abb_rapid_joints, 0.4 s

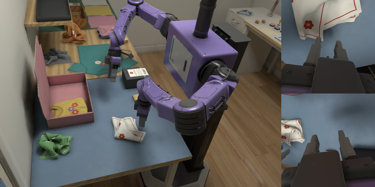R joints 109 70 65 133 -74 -70 82, 413 -171 138, 19 29 -94, 4 -96 -29, 46. L joints 103 40 60 133 -75 -80 84, 322 105 63, 0 0 -100, -53 -85 0, 33. Torso joints 728. Base. Camera 631 825 896, -28 -71 -64, -95 31 7
T_ROB_R: MoveAbsJ [108.7,70.0,64.6,133.4,-73.6,-70.1,81.6], vmax, fine, tool0;
T_ROB_R: g_MoveTo 46.2;
T_ROB_L: MoveAbsJ [102.7,40.0,60.2,133.5,-75.0,-80.3,83.6], vmax, fine, tool0;
T_ROB_L: g_MoveTo 32.7;
Set_torso [728.5];
Set_base [0.0,0.0,0.0];

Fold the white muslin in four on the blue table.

T_ROB_R: MoveAbsJ [108.8,69.9,64.6,133.4,-73.6,-70.1,81.8], vmax, fine, tool0;
T_ROB_L: MoveAbsJ [101.4,42.9,59.2,134.7,-77.4,-78.7,78.9], vmax, fine, tool0;
